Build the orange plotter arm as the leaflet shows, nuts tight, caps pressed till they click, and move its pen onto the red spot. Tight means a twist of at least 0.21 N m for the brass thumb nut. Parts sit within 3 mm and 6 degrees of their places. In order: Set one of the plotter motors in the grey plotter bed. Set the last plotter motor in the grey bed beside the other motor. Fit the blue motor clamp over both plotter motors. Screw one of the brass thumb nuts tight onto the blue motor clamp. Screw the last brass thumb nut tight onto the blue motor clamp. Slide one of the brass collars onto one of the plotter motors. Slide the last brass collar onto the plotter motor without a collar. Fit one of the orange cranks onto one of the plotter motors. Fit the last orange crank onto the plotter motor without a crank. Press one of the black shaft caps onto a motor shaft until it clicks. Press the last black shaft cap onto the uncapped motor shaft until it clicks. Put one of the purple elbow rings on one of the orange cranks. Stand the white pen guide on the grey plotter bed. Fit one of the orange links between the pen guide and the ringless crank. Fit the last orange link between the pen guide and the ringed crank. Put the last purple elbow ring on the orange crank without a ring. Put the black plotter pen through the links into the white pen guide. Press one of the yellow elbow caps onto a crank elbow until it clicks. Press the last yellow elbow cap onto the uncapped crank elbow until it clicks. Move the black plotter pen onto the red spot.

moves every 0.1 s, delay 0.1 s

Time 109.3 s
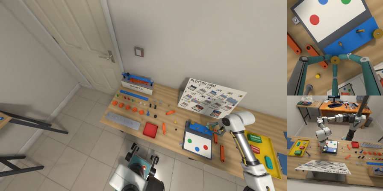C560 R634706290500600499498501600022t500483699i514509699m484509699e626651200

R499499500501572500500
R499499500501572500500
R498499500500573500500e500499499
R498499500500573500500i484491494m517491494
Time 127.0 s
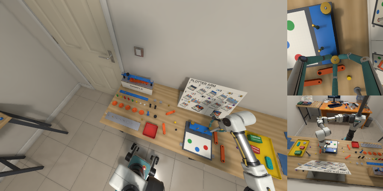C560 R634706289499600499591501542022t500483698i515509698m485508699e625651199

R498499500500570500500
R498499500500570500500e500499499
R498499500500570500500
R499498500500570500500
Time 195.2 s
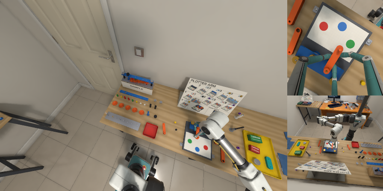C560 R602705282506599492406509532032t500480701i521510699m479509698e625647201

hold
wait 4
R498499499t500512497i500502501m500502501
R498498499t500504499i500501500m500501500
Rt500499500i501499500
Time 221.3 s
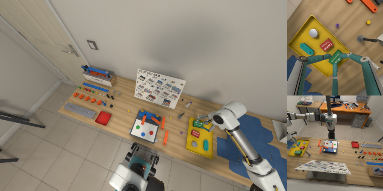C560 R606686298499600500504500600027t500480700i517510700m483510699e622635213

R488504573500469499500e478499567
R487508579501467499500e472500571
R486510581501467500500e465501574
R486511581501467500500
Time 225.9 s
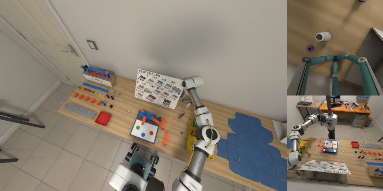C560 R596718362500600500411500546012t500489699i511506699m489506699e586649269

hold
hold
Rt500513496i483490493
hold
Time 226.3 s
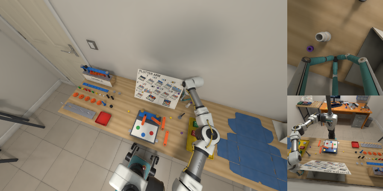C560 R596718362500600500411500546011t500490699i511506699m490506699e586649269

hold
R498485499
R498470499
R498450498
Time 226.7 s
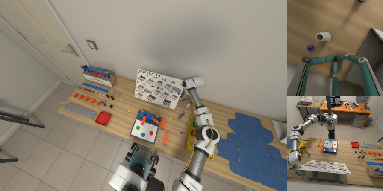C560 R596717362500600500411500546011t500490699i511506699m490506699e586649269

R497438495
R490442484e507472490
R482452470e526476475
R474464455e541482461
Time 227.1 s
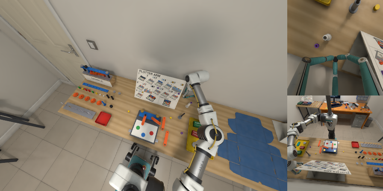C560 R595699360500600501411500546011t500490699i511506699m490506699e586640268

R466476441e547490454
R459485431499501501500e547495449
R453491425e543498448
R449494423499501501500e535498454
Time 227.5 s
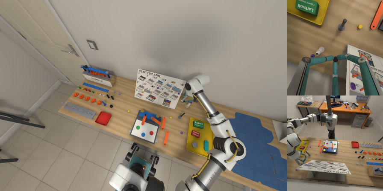C560 R584691342501600501411500546011t500490699i511506699m490506699e601635254

R440495429i482491492m518490492e524497465
R430495439499501501500e511494481
R420495456e497492501
R412495471498501501500e484489519
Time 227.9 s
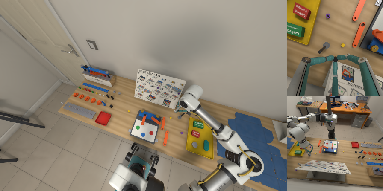C560 R565690321501600502412500547011t500490699i510507699m490506699e610634242

R407496483498501501500e473488533
R408496489e467488538
R415498492499501501500e466491537
R425501494e467492533
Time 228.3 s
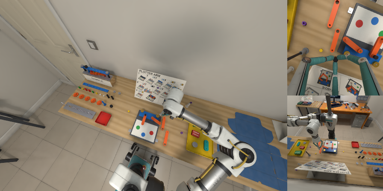C560 R533689314501600500412501548011t500490699i510507699m490506699e600628253

R441505495500501501500
R457506497
R474505497
hold
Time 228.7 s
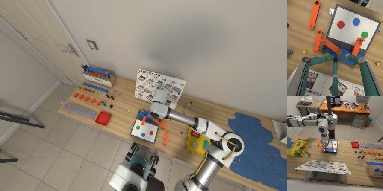C560 R518690313501600500413500549011t500490699i510507699m490506699e593626259

hold
Rt500511496
hold
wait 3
R499499501
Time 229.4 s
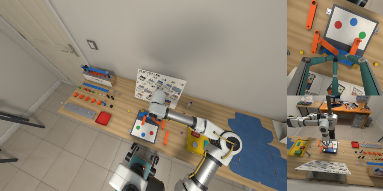C560 R517691313500600500413500549011t500490699i510506699m489506699e592627260

hold
hold
hold
R498500499
R497506496
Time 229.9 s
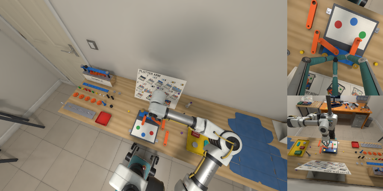C560 R517691313500600500413500549011t500490699i510506699m489506699e591627261

R496513494
R496517493
R497516495i482492493
R498511497
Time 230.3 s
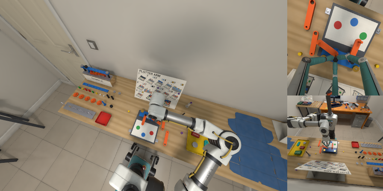C560 R516696311500600500413500549011t500490699i510507699m489506699e592629261

hold
hold
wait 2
R499500500
R499502500
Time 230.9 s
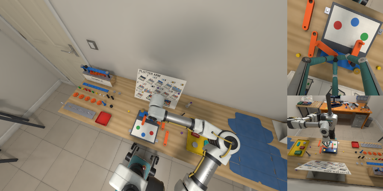C560 R516697311500600500413500549011t500490699i510507699m489506699e592630261

R499505500
R498506499
R498506499
R499506499
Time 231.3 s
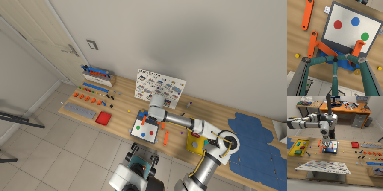C560 R516699311500600500413500549011t500490699i510507699m489506699e593631261

R499505500
hold
hold
R499503500499500499500
hold
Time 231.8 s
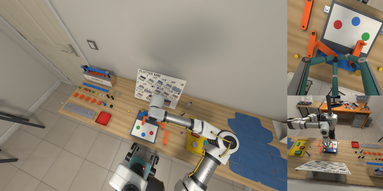C560 R516700311500600500413500549010t500490699i510507699m490506699e593632262

hold
R499501499t500508498i486494495m514493495
R499501499500500500500t500503499i495498498m505497498
Rt500499500i501500500m499500500
R499501500t500499500i501501500
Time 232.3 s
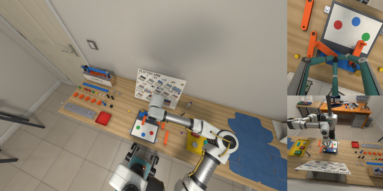C560 R516700311500600500413500549012t500490699i511507699m489506699e592632262

Rt500498500i502501500m499501500
Rt500498500i502501500m498501500
Rt500493500i505503500m495503500
Ri504502500
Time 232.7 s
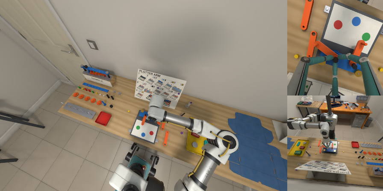C560 R516700311500600500413500549017t500487699i513508699m487507699e592632262

Rt500495500
hold
R499493499
R499482500
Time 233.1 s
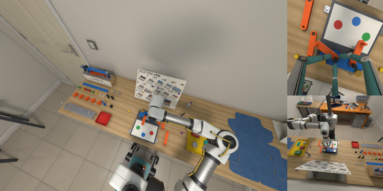C560 R516700311500600500413500549027t500481699i517510699m483510699e592632262

R509475504500501500500
R524474512500502500500e509490488
R543481521500505500500
R557490528500507500500
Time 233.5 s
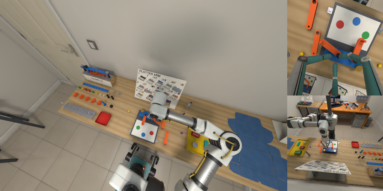C560 R520694313500600500413500550027t500481699i517510699m483510699e593629260

R561498529500509500500
R558503528500510499500
R549504524501510499500
R538504518501508499500e508505493
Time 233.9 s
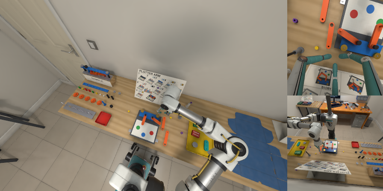C560 R539693323500600500419500558027t500481699i517510699m483510699e599631255

R526503512
R514501507
hold
hold
